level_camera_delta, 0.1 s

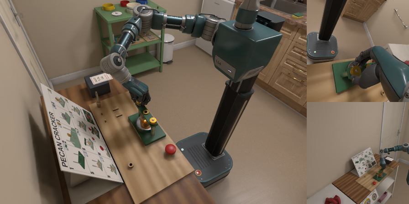R -53 611 631, -1 100 -1, 98 1 -19, 23, tips 15 26 124, 24 63 125, 6 64 125, -10 43 56, -22 42 51. Base. Camera 746, 1 70 71, 100 -2 0

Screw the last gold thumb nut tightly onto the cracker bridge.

R500499500499554500485t500510498i499496499m500496499r500499500l500500500 B500500500
